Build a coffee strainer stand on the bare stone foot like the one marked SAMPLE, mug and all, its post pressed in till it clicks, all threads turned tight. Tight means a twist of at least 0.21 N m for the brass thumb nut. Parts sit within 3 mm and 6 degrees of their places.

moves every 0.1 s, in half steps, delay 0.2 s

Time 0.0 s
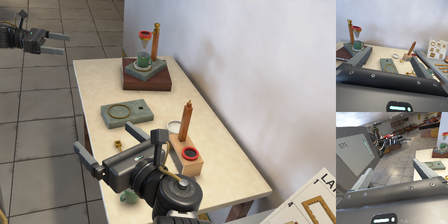C537 R480604359432507573574505567110e509628251 L424621488599507511511496401110e312650453

hold
R495482494
R485454483
R476424471
R469404464
R466394462
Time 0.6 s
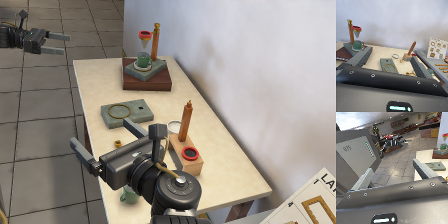C537 R477596356433507573574505567110e509624249 L424621488599507511511496401110e312650453

R465390459
R465390459
R467388460
R467388463
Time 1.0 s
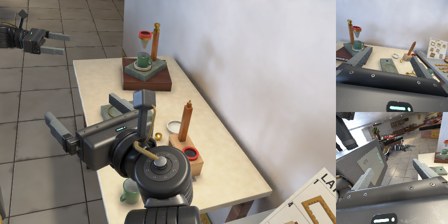C537 R471577349433508574574505567110e511617247 L424621488599507511511496401110e312650453

R469386464
R479392478
R496398495
R520446524
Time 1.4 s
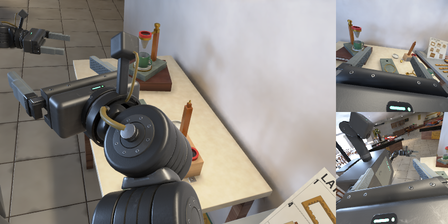C537 R464553341433508574574505567110e518602250 L424621488599507511511496401110e312650453

R543510550
R556564566
R559584565
R549578556
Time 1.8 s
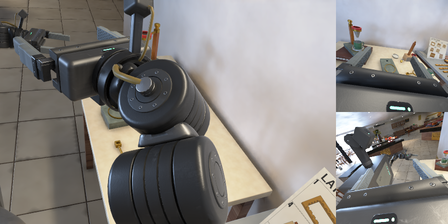C537 R471551349432507573574505568110e522600258 L424621488599507511511496401110e312650453

R537562545
R522540528
R511518512
hold
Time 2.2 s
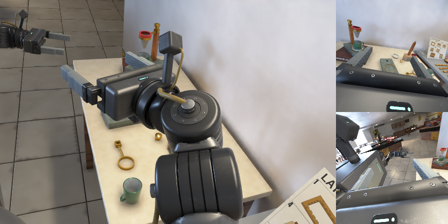C537 R479564359432507573574505568110e522607261 L424621488599507511511496401110e312650453

hold
hold
hold
B497500494
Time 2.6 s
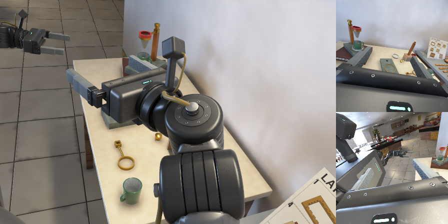C537 R480564359432507573574505567110e522607261 L424621488599507511511496401110e312650453

B489500479
L499498497 B480501460
R494498491 L497496493 B474501447
B473501447
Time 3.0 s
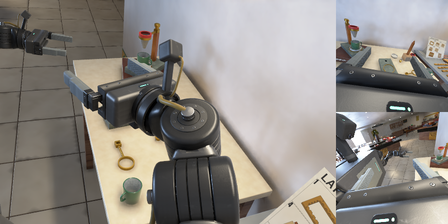C537 R478564353436507577577505563110e514607252 L429621485600507505506496400110e314650455

B478501459
B488500477
hold
R506502509 L503504507
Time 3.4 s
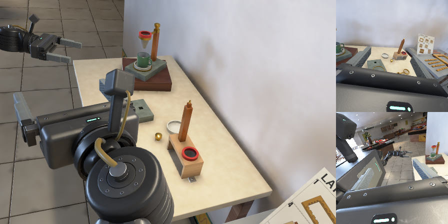C537 R468564336446507584584504553110e494607233 L436620473600507493493497400110e320650459

hold
hold
hold
hold
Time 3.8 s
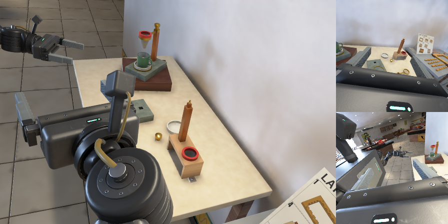C537 R469564338446507584584505554110e495607234 L437621475600507493494496400110e320650459

R503500502
hold
hold
hold
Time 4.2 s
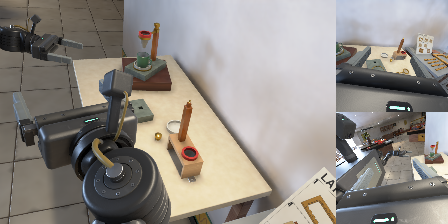C537 R469564338446507584584505554110e495607234 L437621475600507493494496400110e320650459

L522514489501496506460
L551530479501494513460
L576544468502490518460
L589552462500488522463
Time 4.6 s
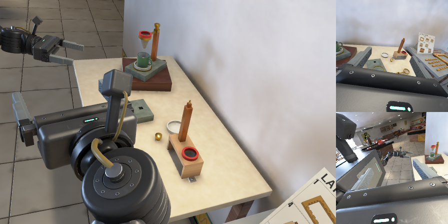C537 R469564338446507584584505554110e495607234 L441624472599511495496496400092e323651461

L596550457500488524500
L596542457500488524500
L593534457500488524500
L587528458500488522500
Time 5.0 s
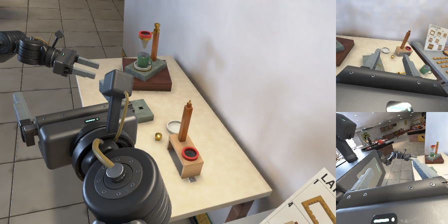C537 R469564338446507584584505554110e495607234 L460633464596526503504497400055e343651473

L582520462500488522500e654450566
L576514465498488520500e665442554
L572510470498490520500e671426541
L567506471497492518500e660420526
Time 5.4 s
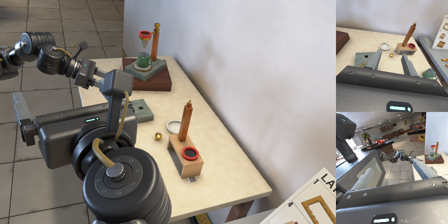C537 R469564338446507584584505554110e495607234 L476638456591540511513497401055e373643485

L561502472499492516500e642400523
L555500473499492516500e622376524
L555498473499492516500e612358517
L560498473496492517500e609352498
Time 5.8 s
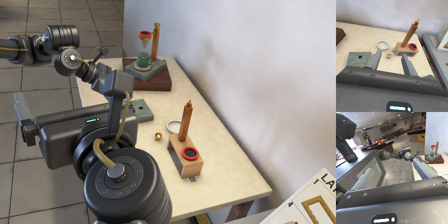C537 R469564338446507584584505554110e495607234 L489639450586549516519498402055e401625489

L564496471496492519500e607364482
L570490469496490519500e608380460
L581480461495490521500e608384439
Re500500500 L590474455494488523500e604384424
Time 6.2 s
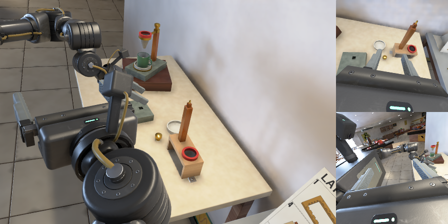C537 R469564338446507584584505554110e495607234 L502638445578559520525499403055e423598486

L592466455495488525500e592384413
L585466459495488521500e574398415
L564494478495492514500e544436440
L544512496e523472467
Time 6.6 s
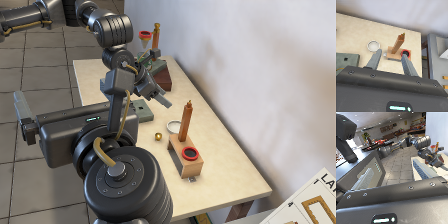C537 R469564337446507584584505554110e495607234 L520632436566571524534500406055e441576469

L525520505e509490487
L512516504e503496495
L503508502500502500500
L501502498
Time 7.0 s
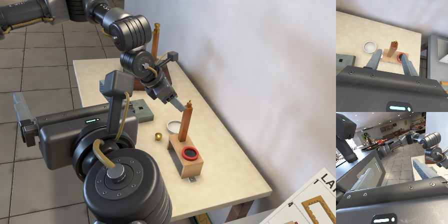C537 R469564338446507584584505554110e495607234 L526635436564573524535500406055e444572465

hold
hold
hold
hold
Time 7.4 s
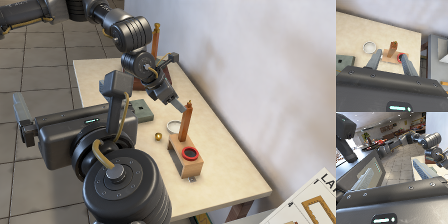C537 R469564337446507584584505554110e495607234 L527635436564573524535500406055e444572465

L512512501
L527526504500498500500
L534536507
L534538511
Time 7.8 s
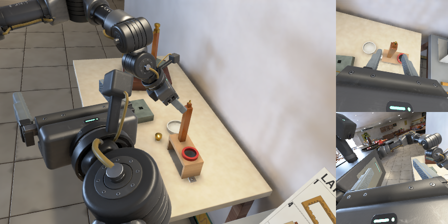C537 R469564337446507584584505554110e495607234 L529637436564573524535500406055e445574464

L532538513
L531536514
L529532511
L524528507
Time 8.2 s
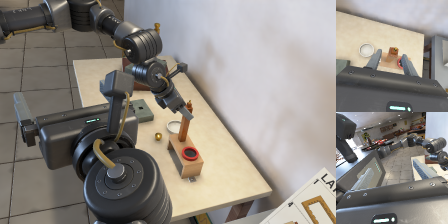C537 R469564338446507584584505554110e495607234 L536645438563574524536500407055e447579462

L514518505
L505506503
hold
L500498500500500500460
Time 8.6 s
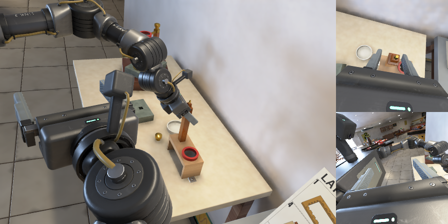C537 R469564338446507584584505554110e495607234 L539649439563573524536500407055e449582461

L500500500500500500460
L500500500500500500460
L498500499500500500460
L498500499500500500473
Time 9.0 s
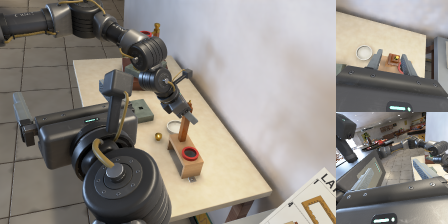C537 R469564338446507584584505554110e495607234 L539649440564573524536500407044e449582461

hold
L500496500
L500476500
L500456500
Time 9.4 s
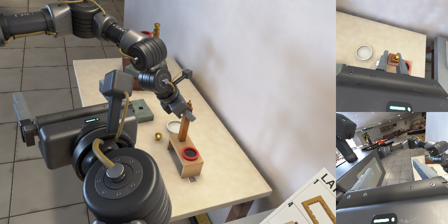C537 R469564338446507584584505554110e495607234 L539649439563573524536500407022e449582461

L500448500
L497456501
L500470500
hold
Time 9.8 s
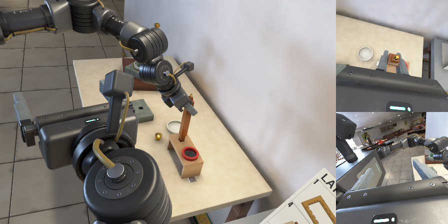C537 R469564337446507584584505554110e495607234 L539640439564573524536500407022e448577461

hold
hold
hold
L479492517
L458482536500498500500
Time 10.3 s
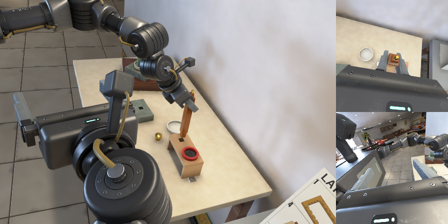C537 R469564338446507584584505554110e495607234 L539639439563573524536500407022e448576460

L437476559
L426476568500496500500
L419482575500496500500e430482569
L418488572499496502500
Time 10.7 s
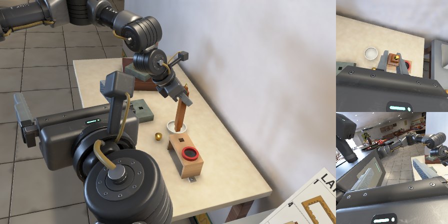C537 R469564337446507584584505554110e495607234 L531636447563573525537500407022e439574471

L418496572499496502500
L417504574500494500500
L419510575
L419518575500496500500
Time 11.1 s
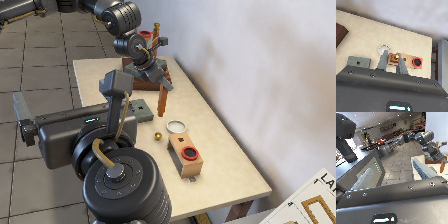C537 R469564337446507584584505554110e495607234 L515634462563573527539500408022e423573485

L421526572499496502500
L423532568499496502500
L426538565500496500500e413526537
L432542560500496500500e418528531
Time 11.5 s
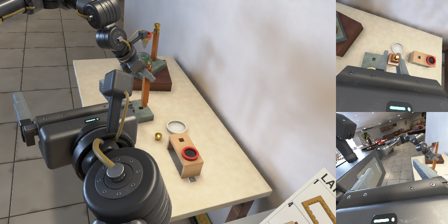C537 R469564338446507584584505554110e495607234 L499638477562573528542500409022e405578495

L453542540e439524518
L475538522
L493528507
L499518502
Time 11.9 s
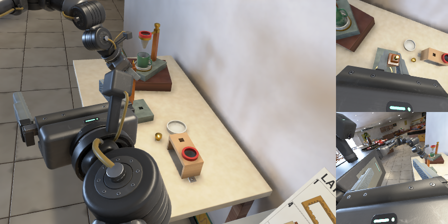C537 R469564338446507584584505554110e495607234 L487646487561573529544499410022e393583499

L501508498
hold
hold
hold
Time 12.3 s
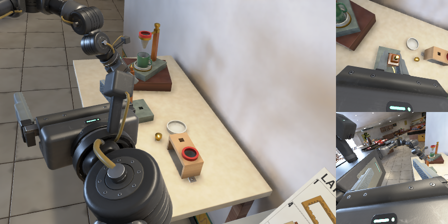C537 R469564338446507584584505554110e495607234 L487649488561573530544500410022e392584499

hold
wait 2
L516498509
L533498518
L547500523
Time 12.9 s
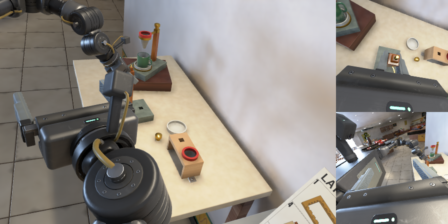C537 R469564338446507584584505554110e495607234 L488649488561573530544500410022e393584499

L547502523
L540502520503498499500
L529502515
L519508508501500498500
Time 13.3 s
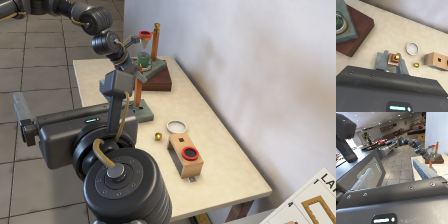C537 R469564338446507584584505554110e495607234 L497650493561574530544500410022e399585498

L508516506
L503518502
L500516500
L500512500
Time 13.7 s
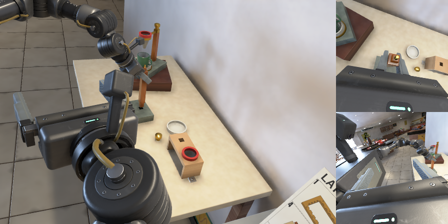C537 R469564338446507584584505554110e495607234 L499652494561573530544500410022e401587497

L498512499
hold
L500506500
hold
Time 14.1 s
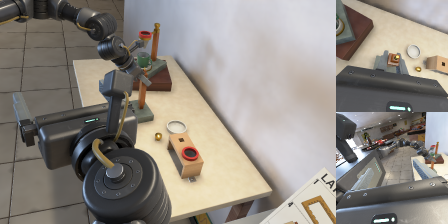C537 R469564337446507584584505554110e495607234 L499654494561573530544500410022e401588497

hold
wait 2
L500510500
L500522500
L500526500
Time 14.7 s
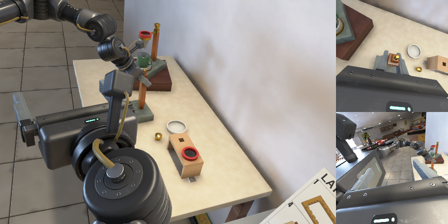C537 R469564338446507584584505554110e495607234 L499655494561573530544500410022e401588497

L500520500
L500516500
L500518500
hold
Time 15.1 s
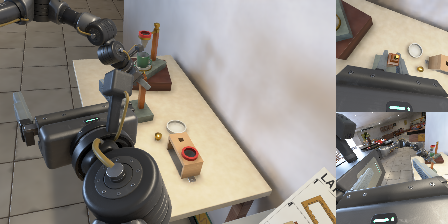C537 R469564338446507584584505554110e495607234 L499659494561573530544500410022e401590497

hold
L501514503
L499506502
L499500502e502490501
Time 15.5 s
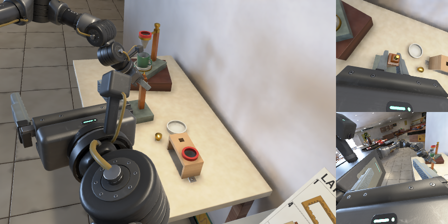C537 R469564337446507584584505554110e495607234 L499659494562573530544500410022e401591497

L499494502
hold
hold
hold
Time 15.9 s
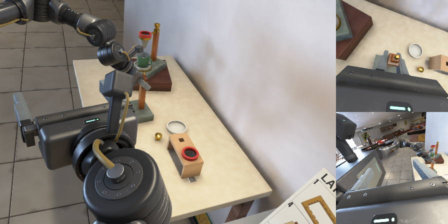C537 R469564338446507584584505554110e495607234 L499659494562573530544500410022e401589497

hold
hold
L498498499500500500500
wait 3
L500498500500500500523
hold
hold
L498500499
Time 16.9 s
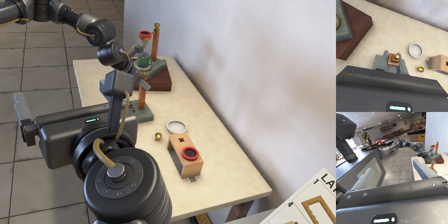C537 R469564338446507584584505554110e495607234 L499659494562573530544500410023e401589497

hold
hold
L492492497
L476470488499500502500
